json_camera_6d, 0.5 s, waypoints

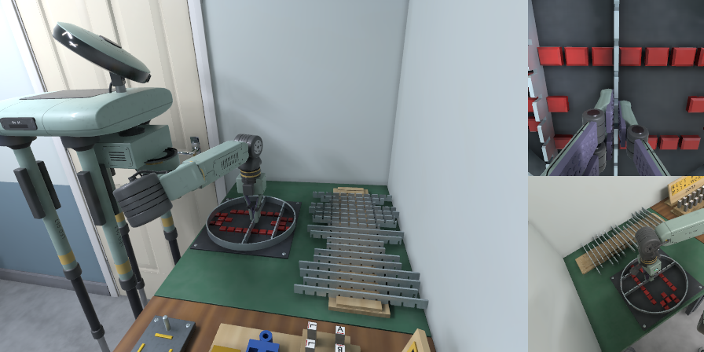R -31 131 998, 7 91 42, -97 -4 24, 4. Base. Camera 1444, -7 -91 -41
{"arm": {"position": [-0.031, 0.131, 0.998], "rotation": [-0.231, 0.421, -0.877, -0.971, -0.037, 0.238], "gripper": 0.004}, "base": [0.000, 0.000, 0.000]}

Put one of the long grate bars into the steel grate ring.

{"arm": {"position": [-0.031, 0.133, 0.999], "rotation": [-0.232, 0.422, -0.877, -0.970, -0.037, 0.239], "gripper": 0.019}, "base": [0.000, 0.000, 0.000]}
